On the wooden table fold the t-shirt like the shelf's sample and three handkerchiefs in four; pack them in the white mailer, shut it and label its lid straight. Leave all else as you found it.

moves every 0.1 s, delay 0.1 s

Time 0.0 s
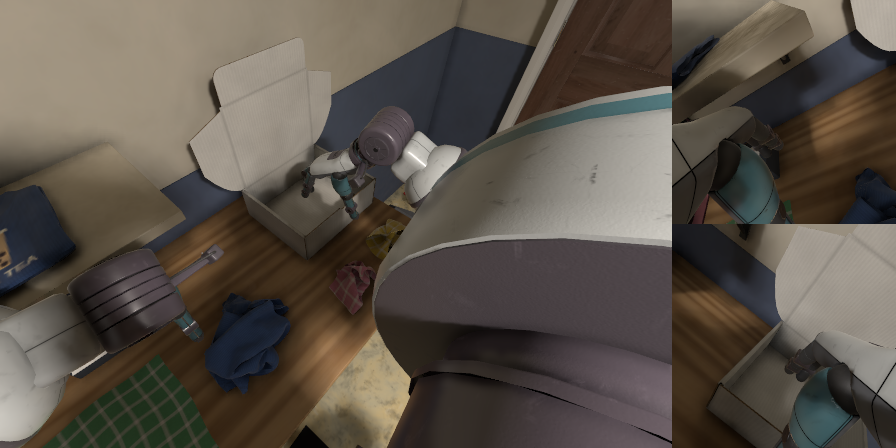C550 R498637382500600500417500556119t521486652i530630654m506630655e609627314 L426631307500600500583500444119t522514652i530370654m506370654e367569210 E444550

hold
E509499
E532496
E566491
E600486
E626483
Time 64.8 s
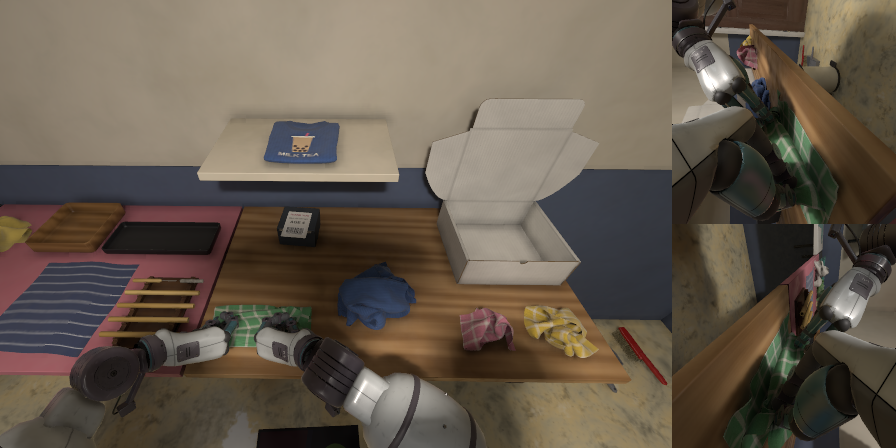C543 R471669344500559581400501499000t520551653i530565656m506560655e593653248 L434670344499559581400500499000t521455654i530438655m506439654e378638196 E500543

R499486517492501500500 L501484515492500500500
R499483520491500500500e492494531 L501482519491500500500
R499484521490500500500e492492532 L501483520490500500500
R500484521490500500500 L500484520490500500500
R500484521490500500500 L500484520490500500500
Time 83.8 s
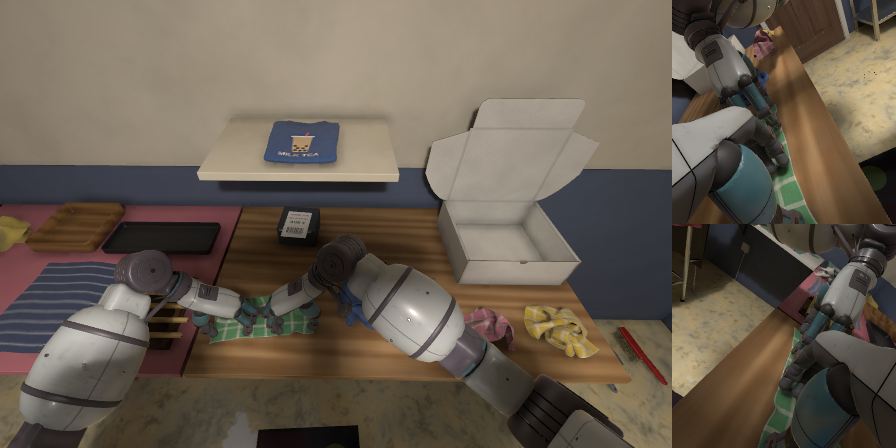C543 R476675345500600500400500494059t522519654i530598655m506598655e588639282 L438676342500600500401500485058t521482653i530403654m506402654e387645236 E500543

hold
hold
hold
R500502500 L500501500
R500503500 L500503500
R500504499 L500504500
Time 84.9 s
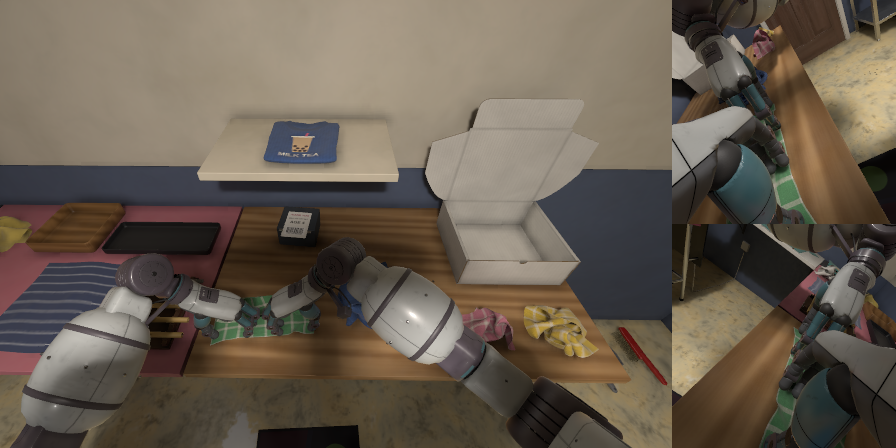C543 R476676346500600500400500495059t521518654i530597655m505597654e588640282 L438677342501600500401501484058t521482653i530403654m506403654e387645236 E500543

hold
Rt500501499 Lt500500501
hold
Li500498500
Rm500501500
Rt500502500i500498500m500499500 L500503501t500498500i500501500m500502500
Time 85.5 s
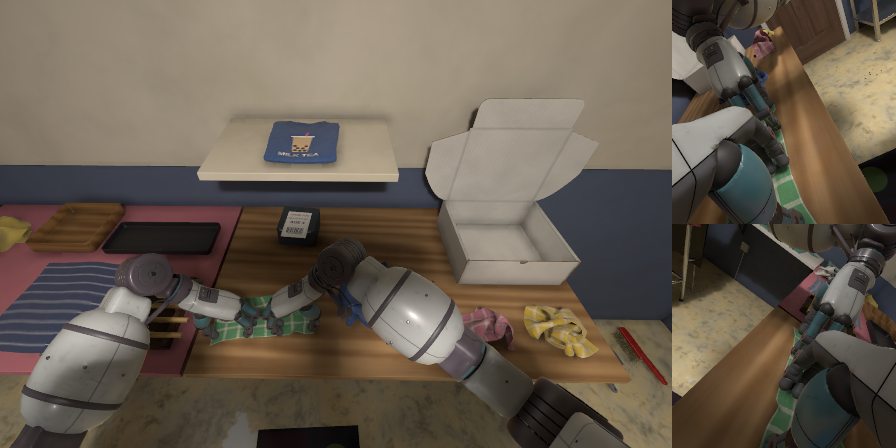C543 R476676345499600500400499495058t521519653i530597654m506597654e588640282 L438677342500600500401500485058t521481654i530404654m506403654e387645236 E500543

Rt500505500i500495500m500496500 L501503501t500495499i500505500m500505500
R498503500 L502503501
R497503500500500499500m500496500 L502503501t500495500m500505500
Rt500504500i500495500m500496500 L502503501t500496500i500505500m500505500
R498504500i500495500m500496500 L502503501500500502500m500505500
R498504500500500499500t500503500m500496500 L502503501t500496500i500505500m500505500
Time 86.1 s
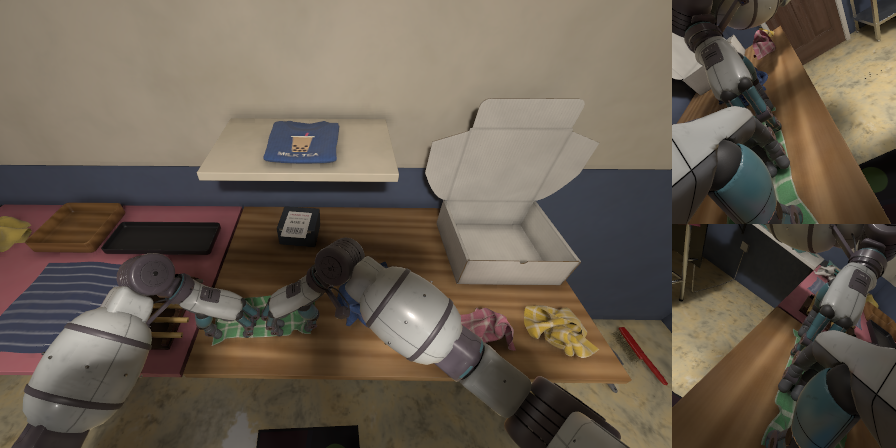C543 R475676345500600500400500495048t521524653i530593655m506591654e587640282 L439677342501600500401500485046t521475653i530408654m506410654e388645237 E500543

R498504500i500495500m500496500 L502504501m500505500
R498504501t500503500i500495500m500496500 L502504501t500496500i500504500m500505500
R498504501500500498500t500503500m500496500 L502503501t500496500i500504500m500505500
R498504501i500495500m499496500 Lt500496500i500504500m500505500
R499504500t500503500i500495500m499496500 L502504501500500502500t500496500i500504500m500505500
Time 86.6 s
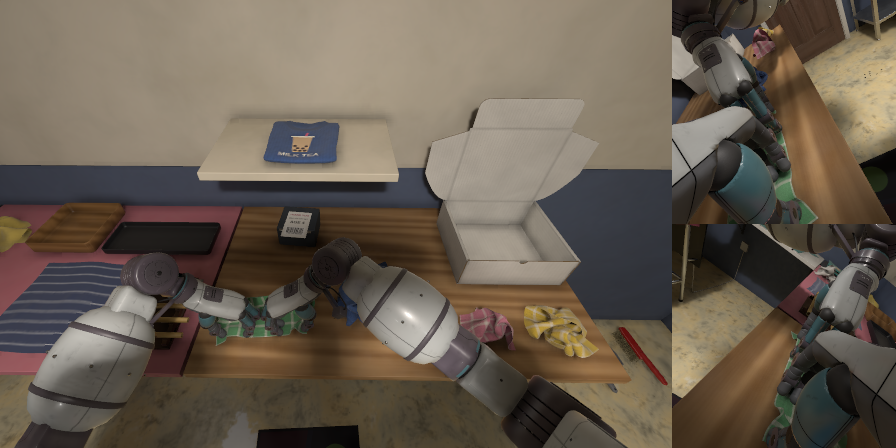C543 R473676345500600500400500495039t521527653i530587654m506585654e586640283 L440677342500600500401500485035t521470653i530413654m506418654e388645237 E500543

R499504500t500503500m500496500 L502504501t500496500i500504500m500505500
R499504500i500495500m500496500 L502504501t500496500i500504500m500505500
R499504501500500498500t500503500i500495500m500496500 L502504501t500496500i500504500m500505500
R498504501t500503500i500495500m500496500 L502503501t500496500m500505500
Rt500503501i500494500m500496501 L502504501t500496500i500503500m500505500
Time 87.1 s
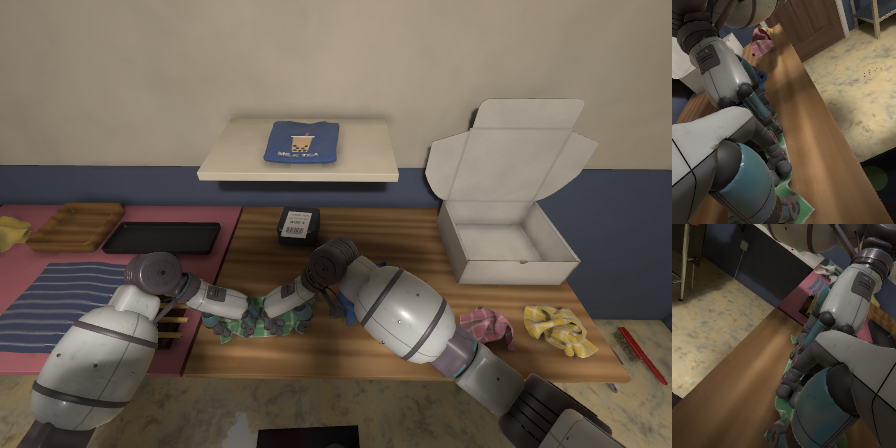C543 R472676345501600500400501495030t521530653i530583655m506579654e585640284 L441677343499600500401499485023t522465653i530418654m506425654e389646238 E500543

R499504500t500504501i500494500m500496501 L502504501499500502500t500496500i500503500m500505500
R499504500t500504500i500494500m500495500 L502504500t500496500i500503501m500505500
R498505501500500498500t500506500i500493500m500494500 L502504500t500495500i500503501m500505500
R499504501t500506500i500493500m500494500 L502504500t499495500i500503501m500505500
R499505500t500505500i500493499m500495500 Lt499495500i500505500m500505500
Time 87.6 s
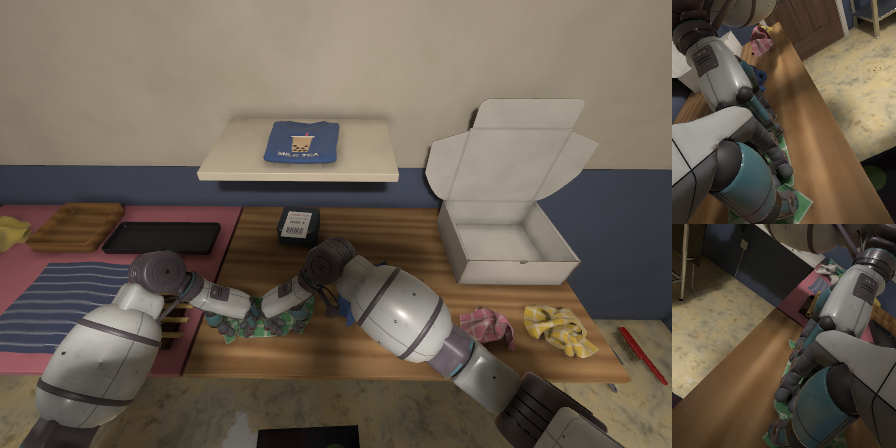C543 R471676345502600500400501495019t522535653i530577655m506573655e584640284 L442677343498600499401498485012t522460653i530423655m506432655e389646239 E500543

R499505500t500505500i500492499m500494500 L501504500t500495500i500505500m500505500
Rt500506500i500491499m500494500 L501505500t500495500i500506500m500505500
R502504501m500494500 Lt500495500i500506500
Rt500506500i500492499m500495499 L499504500t500495500i500500499
Rt500506499i500490498 Lt500494499i500499499
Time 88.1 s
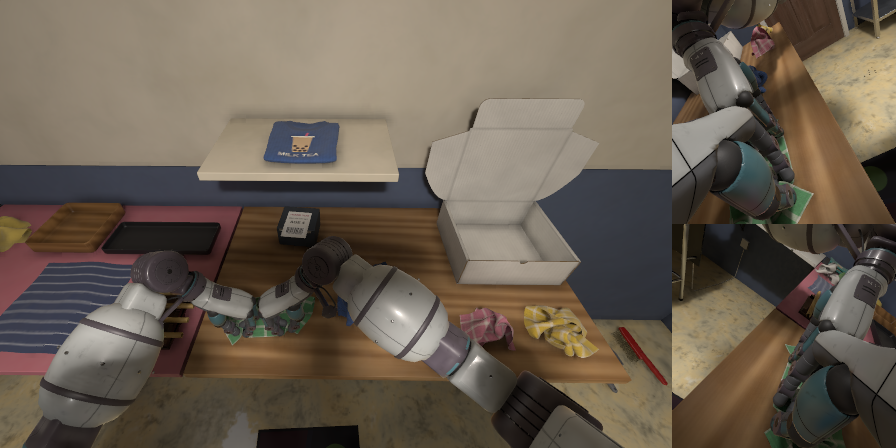C543 R470676345502600500400502495003t522544654i530571656m506563655e583640284 L444676343498600499401498485000t521453654i530429655m506439655e389646239 E500543

Rt500506500i500493499 Lt500493499
Rt499505500i500495498 Lt500495499
Rt499504500 Lt500492497i500504499m500503498
Rt499506500 Lt501487495i500508498m501505497
Rt500504498i500490497m500499499 Lt501484494i500510497m501507496
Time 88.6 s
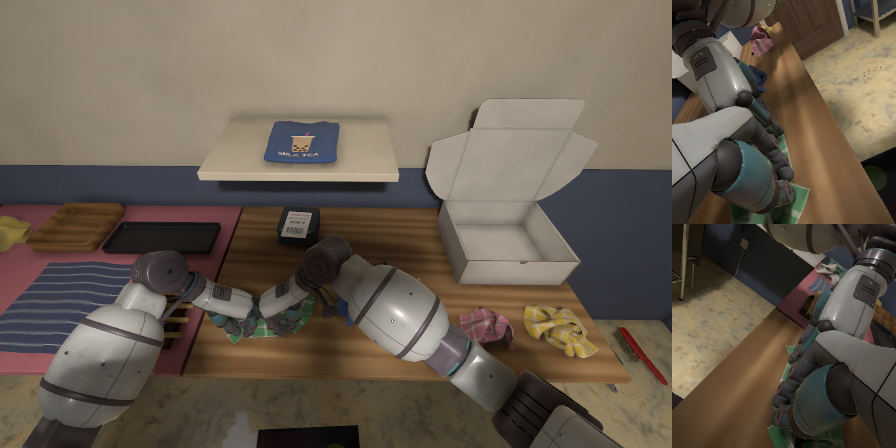C543 R470676345502600500400502495000t522551654i530570656m506561654e583640284 L444677343497600499401497485000t522449653i530427654m505438655e389646239 E500543

Rt501509496i499487496m500497498 Lm501507497
Rt501513494i499484495m501495497 L499503500500500501500
Ri499485495m501495498
hold
hold
